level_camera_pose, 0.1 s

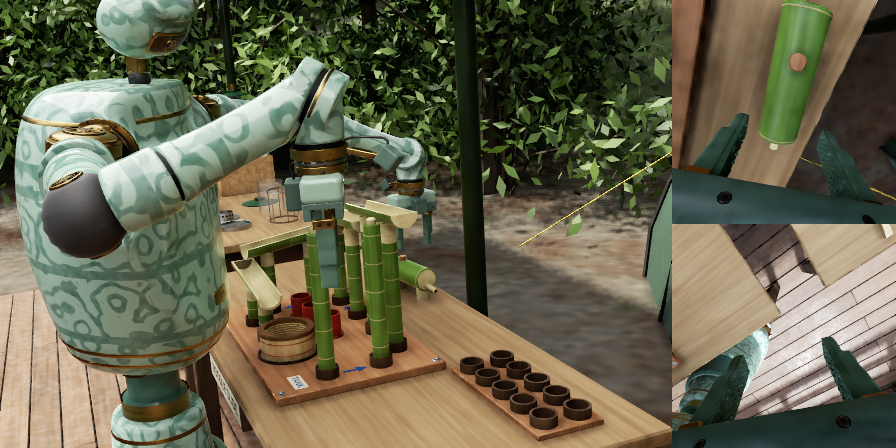R -30 286 971, 1 100 1, -2 1 -100, 70. L 146 522 1935, 0 100 1, 90 0 44, 66. Base. Camera 660, -2 23 97, 100 8 0
R492572493501600501498501400070 L537631734500600501590500544066 B500500500

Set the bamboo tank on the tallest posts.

L534634739
